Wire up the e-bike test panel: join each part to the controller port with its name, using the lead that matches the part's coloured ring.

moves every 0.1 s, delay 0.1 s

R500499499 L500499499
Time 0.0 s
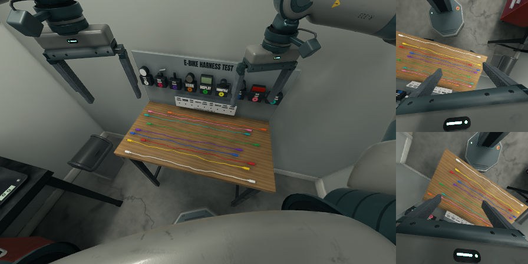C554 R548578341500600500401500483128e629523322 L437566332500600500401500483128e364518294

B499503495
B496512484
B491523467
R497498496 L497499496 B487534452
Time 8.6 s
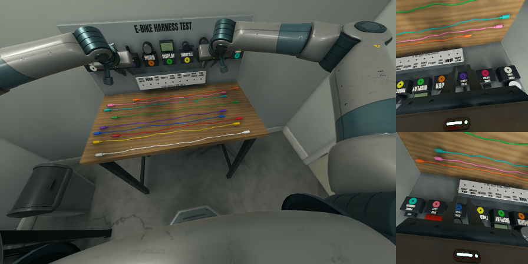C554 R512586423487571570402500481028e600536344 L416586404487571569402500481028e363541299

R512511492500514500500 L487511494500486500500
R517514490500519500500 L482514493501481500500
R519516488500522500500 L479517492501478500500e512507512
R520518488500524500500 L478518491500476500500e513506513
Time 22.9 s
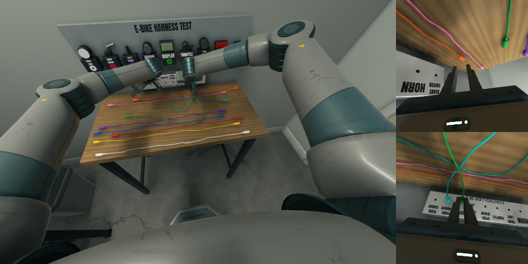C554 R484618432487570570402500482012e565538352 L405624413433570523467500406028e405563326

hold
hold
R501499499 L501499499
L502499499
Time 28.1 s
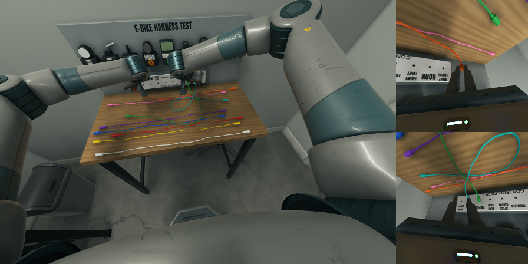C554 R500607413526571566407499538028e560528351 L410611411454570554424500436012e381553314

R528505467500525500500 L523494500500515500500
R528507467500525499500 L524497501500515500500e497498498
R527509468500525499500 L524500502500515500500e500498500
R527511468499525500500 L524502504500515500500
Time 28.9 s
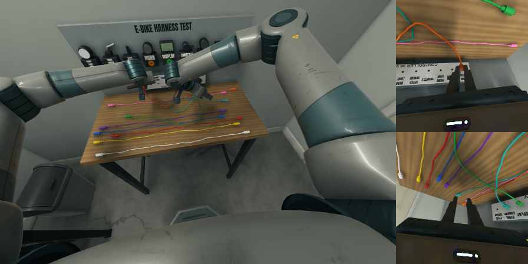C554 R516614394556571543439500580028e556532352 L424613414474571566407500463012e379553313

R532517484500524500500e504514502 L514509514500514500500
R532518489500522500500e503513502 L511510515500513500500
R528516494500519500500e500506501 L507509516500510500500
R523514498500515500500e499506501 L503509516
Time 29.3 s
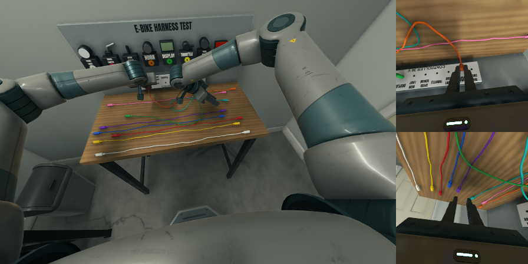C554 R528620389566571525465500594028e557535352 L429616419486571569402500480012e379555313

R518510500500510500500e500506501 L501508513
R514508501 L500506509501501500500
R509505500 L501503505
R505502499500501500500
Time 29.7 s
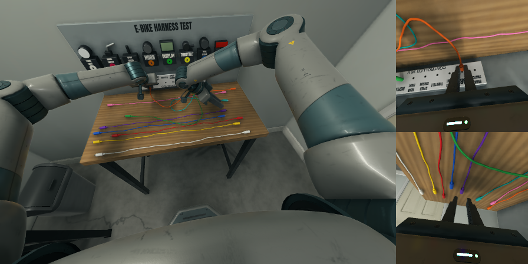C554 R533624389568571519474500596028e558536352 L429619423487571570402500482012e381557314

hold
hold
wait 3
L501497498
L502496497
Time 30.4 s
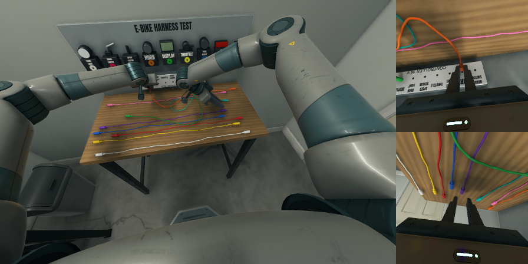C554 R533624389569570518474500597028e558536352 L429619424487571570402500482012e381557314

hold
L501498498
hold
hold
R506507501 L500499503
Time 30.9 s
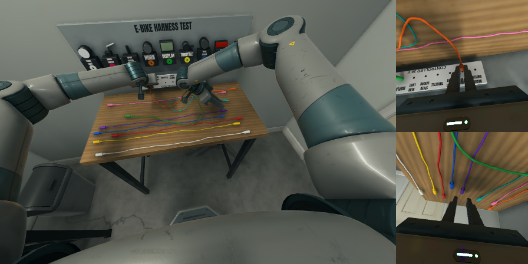C554 R533624389569570518474500597028e558536352 L429619423487571570402500482012e381557314

R511515502 L499499506
R514524502 L499499511
R513528502 L498499514e511499507
R508524501 L498498516
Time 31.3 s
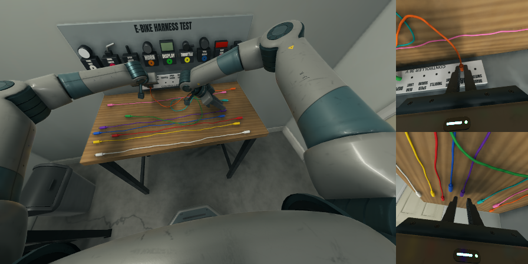C554 R537631390569570518474500597028e560540353 L429619426487571569402500482012e382557315

R504518500 L496498518
R501510501 L496499516
hold
hold
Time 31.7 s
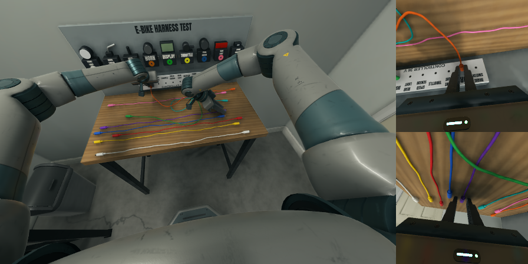C554 R537636391569570518474500597028e559544354 L428619429488572568402500482012e385557318

hold
hold
R500501500
R500501500500500501472 L498499507
R500501499 L499499501
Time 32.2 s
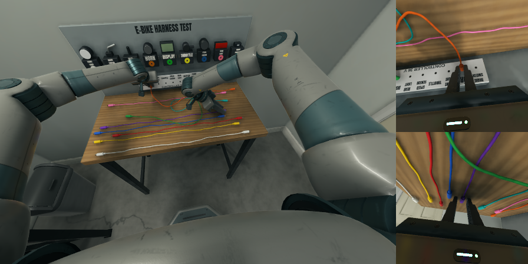C554 R537636391569570518474500597027e559544354 L428619429488572568402500482012e385557318

R500500499 L500499497
hold
hold
hold
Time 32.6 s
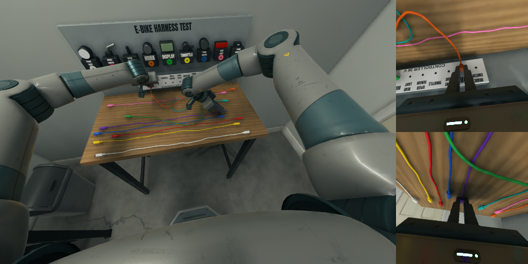C554 R537636390568571518474500597012e560543353 L428619428487571569402500482012e383557316

hold
hold
hold
R500490498500497500500 L501498498500500500516
R500480499500494500500
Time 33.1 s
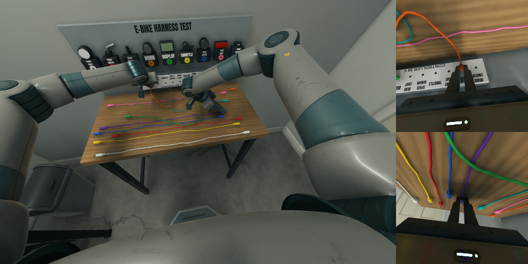C554 R537636390568571518474500597012e560543353 L428619427488571570402500482012e383557315

R498466500500489500500 L501498497
R495456501500484500500 L501496496
R490452503500481500500 L500489491500499500500
R484451505500479500500 L499481486500497500500
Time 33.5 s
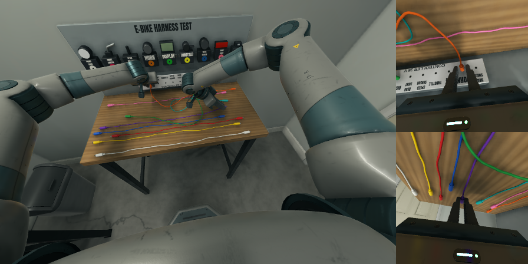C554 R536625390565571528461499592012e565533351 L429619427488571570402500482028e383557315

R476456508500478499500 L496476478500491500500e498486500
R469462511500478499500 L491475472500484500500
R462472514500478500500 L484478468500478500500
R456481516500477500500 L478482465500476500500
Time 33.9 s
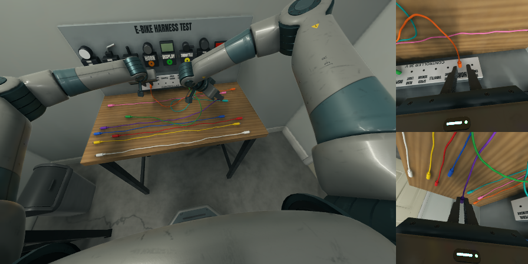C554 R530613393558571541442500582012e565525350 L427613421482571568403500474028e381554314

R453489517500477500500 L474488465499475500500
R451494518500477500500 L471493465499475500500e499495500
R451497518500477500500 L468497467499475501500
R451499517500477501500e482502499 L465500470500475501500
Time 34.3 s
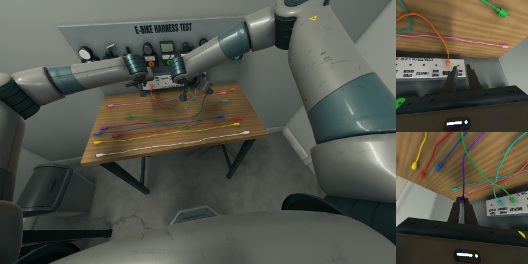C554 R515608399546571554423500564012e559521349 L419608410464571561414501449028e380551314

R451500518501477501500 L462502475500475501500
R451501517501477501500 L460506480500475500500
R451504517500477500500 L458509486499475500500
R452504518500477500500 L457511492499475500500
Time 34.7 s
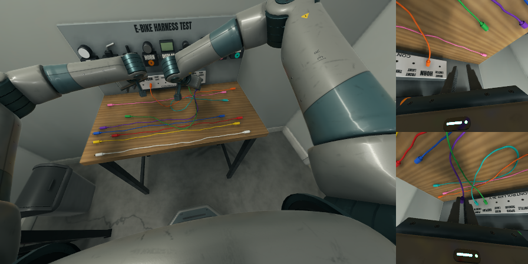C554 R496607406528571565408500539012e552521349 L405608401447571547435501424028e379551313

R452505518500477501500 L457513497500475500500e512511508
R453506518501477501500 L458516501500475501500e516511510
R454507520501477501500 L460516502500475501500e519512511
R456510522501478501500 L461518502500476501500e521514512
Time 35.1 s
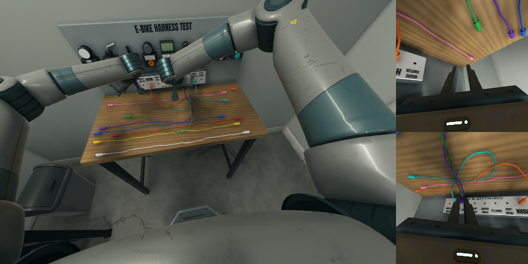C554 R480610412510571570401500514012e548525350 L391614401436571529459500409028e383555315

R460511526500478501500 L462518502500476500500e523515512
R466513526500480501500 L465518501501478500500e524515513
R475514527500484500500 L470515501501481500500e524514512
R483513524501488500500 L476513500500485501500e523512510
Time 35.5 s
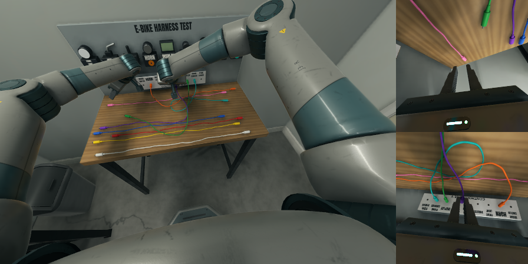C554 R467614420493571570401500490012e545530350 L378620402431571510485500401028e389559319

R490511519 L482510500500490501500e518509507
R495507514 L486507499
R498504507500499501500 L492503499
hold
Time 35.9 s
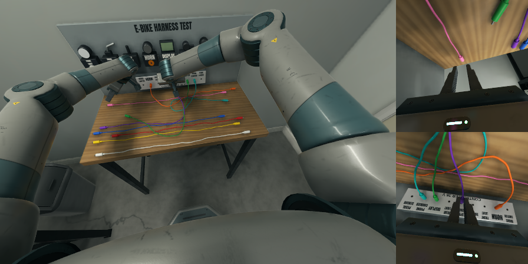C554 R463617427488571570402501482012e544534351 L372624402430571502496499400028e393561320

hold
hold
hold
hold
R501499503 L497507499500500500503
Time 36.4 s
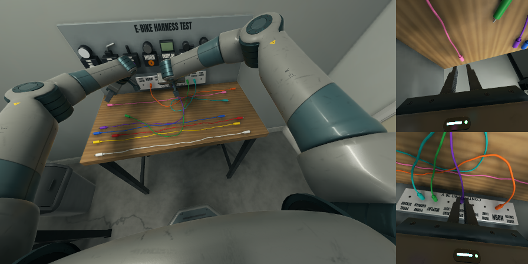C554 R463618428487571570402500482012e544534351 L371624402429571502496500400028e392561320

R500499507 L493515500
R499499512 L491524500
R498499514 L492527500
R498499516 L495523500501500500500
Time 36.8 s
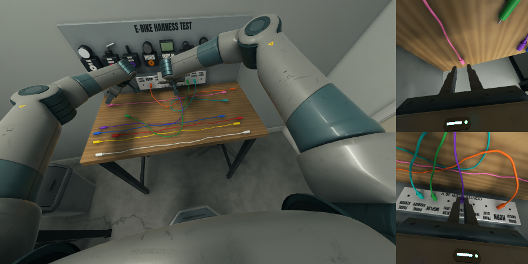C554 R462618431487571569402500482012e542536351 L368631402429571502497499400031e393565320

R498498517 L498517499
R498498515
hold
R499498510
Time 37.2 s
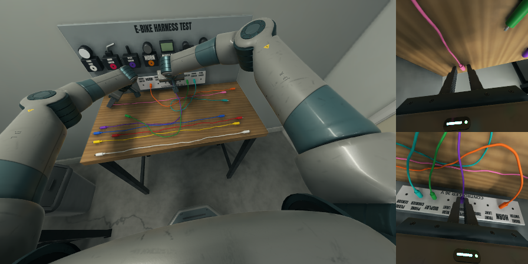C554 R462618434488572568402500482012e540537352 L367635403429571503497500400031e394568321

hold
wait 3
L500501501
L500502502
hold
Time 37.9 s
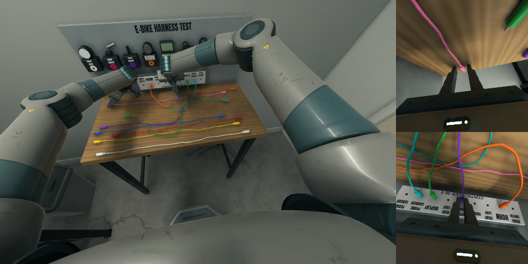C554 R462618434488572568402500482012e540537352 L367635403429571503497500400031e395568321

hold
hold
R500498504 L500500499500500500469
R501498499 L501500498
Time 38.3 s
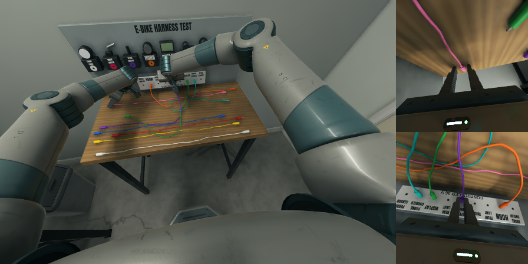C554 R462618434488572568402500482012e540537352 L367636404429571503497500400031e395569322

R501498497
hold
hold
hold
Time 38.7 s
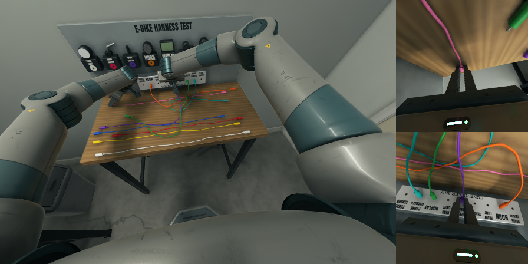C554 R462618432487571569402500482012e541536351 L368636402429571502497500400012e394568320

R501498498
hold
hold
R501498498500500500516 L501491496500502500500
L503481494500504500500
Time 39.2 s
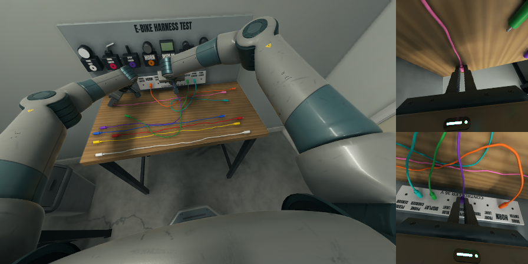C554 R462618432487571569402500482012e542536351 L368636402429571503497500400012e394568319

R501497497 L506465491500508500500e476479491
R502496496 L512454489500512500500e470473487
R505490491500501500500 L520448489500515500500e471469487
R509483484500503500500 L529449490499517500500
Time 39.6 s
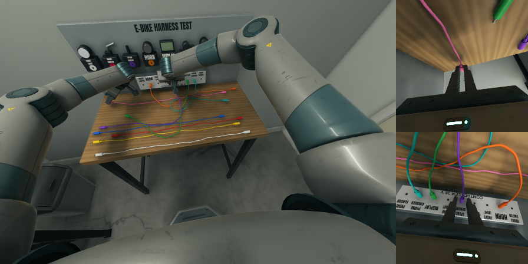C554 R462618432487571569402500482028e542535351 L370625400430571510486501401012e383560315

R519477472500509500500 L539455493499518500500
R530474460500516500500 L548463495499518500500
R541478452500521500500 L555473499500518500500e503485503
R549482448500524500500e512475496 L559482501500518500500
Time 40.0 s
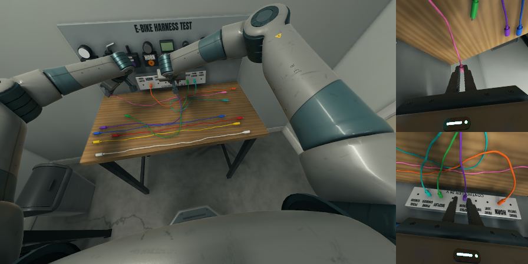C554 R468611423495571571400500493028e547527350 L383611398433571524466500406012e379553313

R553489448500525500500e511478496 L561489504500519500500
R555493448500525500500e510482497 L563494506500519500500
R556498448500526499500 L563497507500519500500
R557500448499526499500 L563499508500519500500
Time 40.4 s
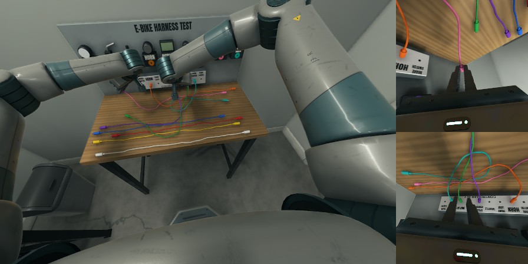C554 R483607408511570570401499517028e550521349 L400607399439571536449500414012e382550315

R557501449499526499500 L564500510500519500500
R557503449499526500500 L563501511500519500500
R557504448500526500500 L563501513500520500500
R556506448500526499500 L563502515500520500500e527502514
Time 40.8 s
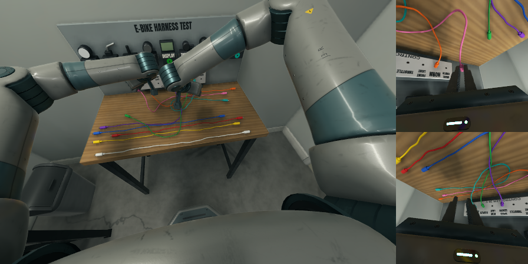C554 R503608389533571563412499547028e556518348 L423608403449570550430500429012e390551320

R556507448499526499500 L562503517500520499500e527502513
R555509448499525499500 L562503518500519499500e528501513
R556510449499525499500e517508502 L561504520500519499500e529503511
R556514449499526499500 L560506521500520500500e530507512
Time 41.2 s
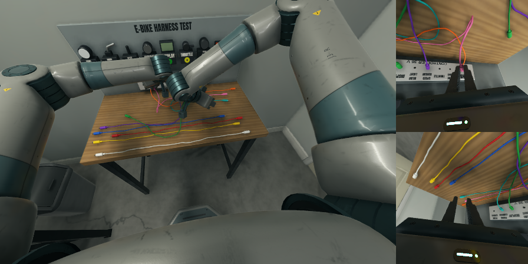C554 R519610375547571553426499567028e560520349 L441609408460571558417500444012e397551323

R557514452499526499500 L559506524501520500500e530506511
R558517454499526500500 L556509527501520500500e530508510
R558519460500525500500 L551512530501519500500e530511509
R556520468500523500500 L543514532500517500500e528513507
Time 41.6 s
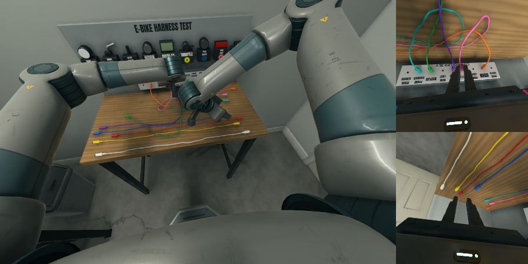C554 R540615357561571535451499587028e571524349 L463612418476571566406500466012e409553328

R549520478500520499500 L531515531500514499500e524512506
R541518487499516499500 L518514528501510499500
R529514494 L508511521
R519510498500505500500 L501508514
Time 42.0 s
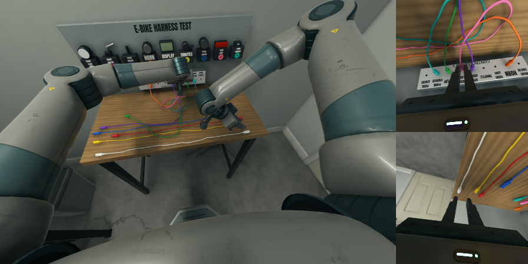C554 R554621351567571522469500595028e579529349 L473616427486571569402500480012e415556329

R509505499500502500500
L499501502500500500500
hold
hold
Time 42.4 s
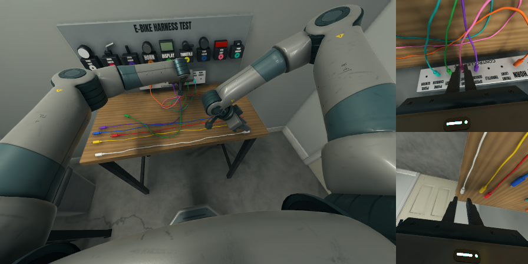C554 R559624351568571518474500597028e584531348 L473619431487571570402500482012e417557330

hold
hold
hold
R499499499 L499498498
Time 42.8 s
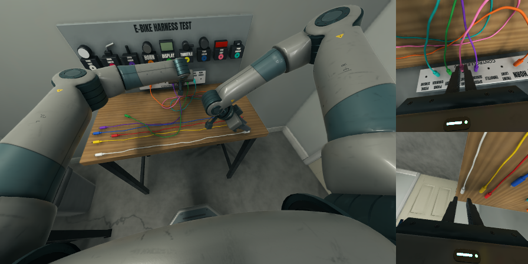C554 R559624351568571518474500597028e584531348 L473619431487571570402500482012e417557330

R498499499 L499497497
hold
hold
hold
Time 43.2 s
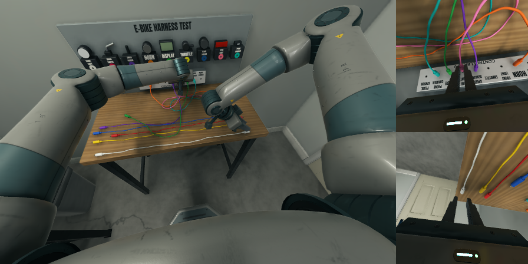C554 R559624351568571518474500597028e584531348 L473618431487571570402500482012e417557330

hold
hold
hold
hold
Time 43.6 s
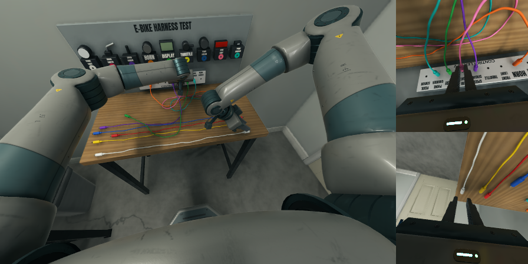C554 R559624351568571518474500597028e584531348 L473618431487571570402500482012e417557330

hold
hold
hold
R505507500 L499499502
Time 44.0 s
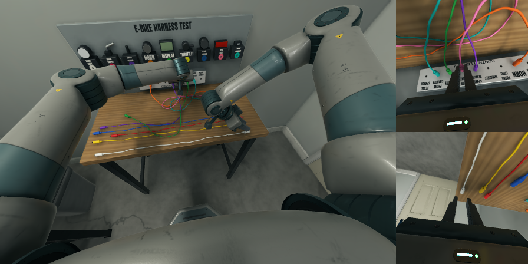C554 R559624351568571518474500597028e584531348 L473618431487571570402500482012e417557330

R509515501 L498499506
R512524502 L497499510
R510527502 L497499513
R507523501 L496499515
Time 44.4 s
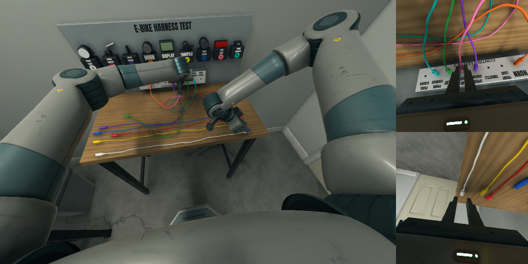C554 R562629351568571518474500597028e586535349 L473618433487571569402500482012e419557330

R503517500 L496498516
R501509500 L496498514
R499505500
hold
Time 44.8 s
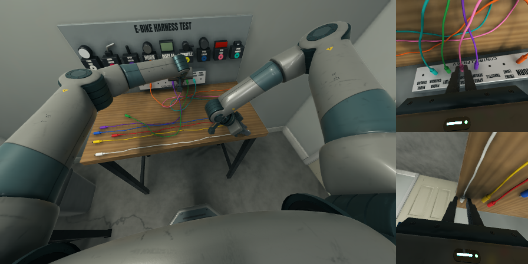C554 R563635352568571518474500597028e586539350 L472618436487572568402500482012e421558331

hold
hold
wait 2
R500500501
R500500502
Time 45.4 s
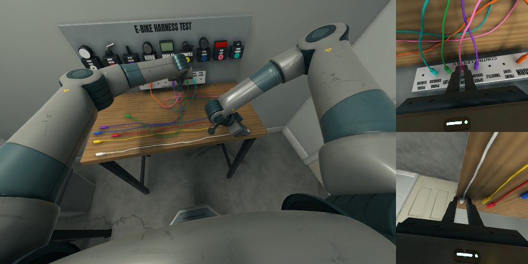C554 R563635352568571518474500597028e586539350 L472618437487573568402500482012e421558332

hold
hold
hold
R500500499500500500472 L498498504
L499498498
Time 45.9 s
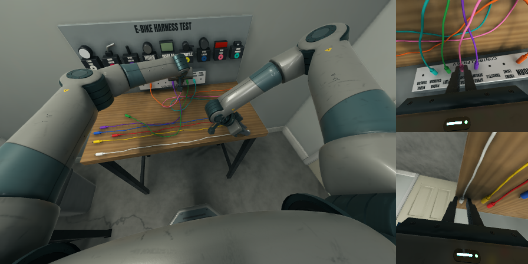C554 R563635353568571518474500597028e586539350 L472618437487573568402500482012e421558332

R500500498 L499498497
hold
hold
hold
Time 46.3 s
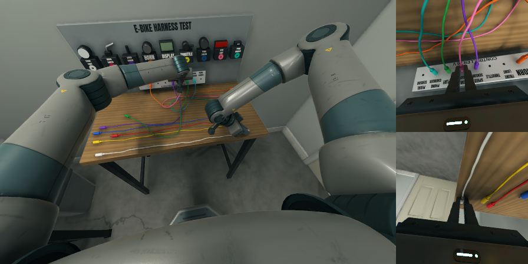C554 R563635352568571518474500597012e586539349 L472618435487571569402500482012e420558330

hold
hold
R500490498500499500500 L500498498500500500516
R499479499500496500500
R496462503500492500500 L500498497
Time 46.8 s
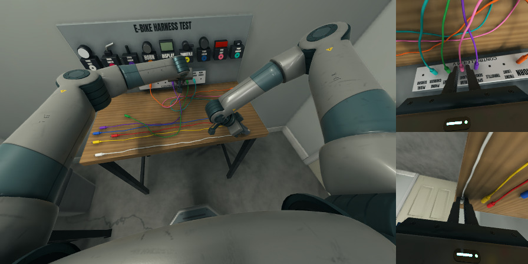C554 R563633351568571519473500596012e587537348 L472618435487571569402500482028e419558330

R492451507500488500500e503461493 L499496496
R486445514500485499500 L497491491
R479446521500483499500 L493484484500498500500
R470455530500483499500 L482478472500492500500e480485496
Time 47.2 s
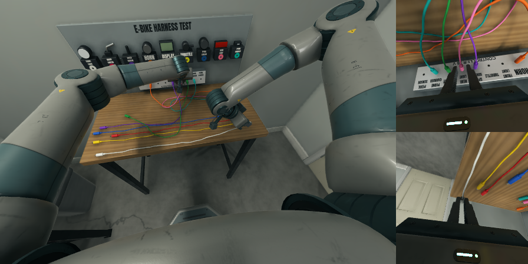C554 R560619355564571528460500592012e588528347 L472617434487571569402500482028e418558330

R464465537501482500500 L470476462500486500500e474483494
R459477542501482500500 L459479455500482500500e471485493
R456486545501482500500 L451483452500479500500e469490491
R452493545500482500500 L446488452500478500500e467493489
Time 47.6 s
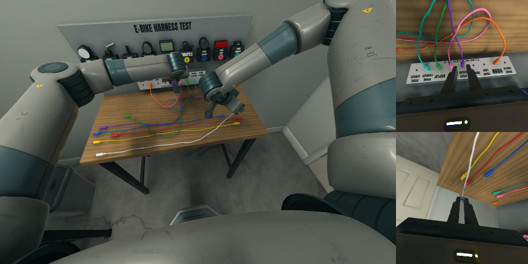C554 R547608369557571542441500581012e581517346 L461609420475571566406500465028e407552327

R450497543500482500500 L444492452500478500500e469496489
R447499541501481500500 L443495453499478500500e468499487
R445500538501481500500 L442496453499478500500e468500486
R443500535501481501500 L442497453499477500500e470501486
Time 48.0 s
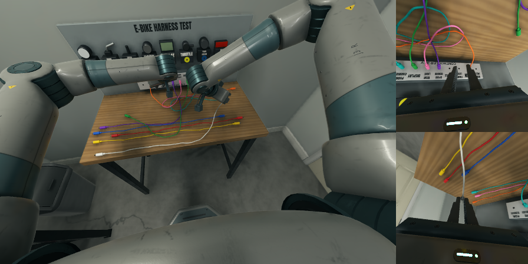C554 R530608383548571552426501567012e572517347 L442608405460571559418501443028e396551323

R442502532501481501500 L442499452499477501500e470501485
R441502530501481501500 L443500452499477501500e472501485
R441503528500481501500e479505503 L444500451500478501500e472489484
R440503527500481500500e467508503 L446502449500478500500e473475484
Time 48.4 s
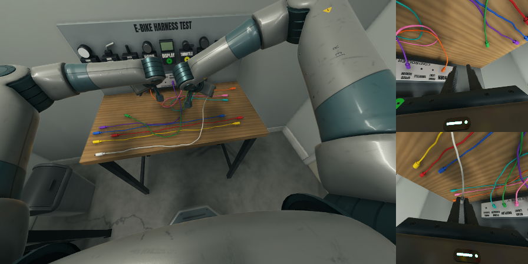C554 R511608394535571561413500550012e562518348 L424607390447571547434501425028e386549317

R439503525500482500500 L447503447500478500500e476465483
R438503524501482500500 L449504446499477500500e481460484
R437504523501482501500 L451506444499477500500e482462483
R438505522500481501500 L454507442499477500500e481473482
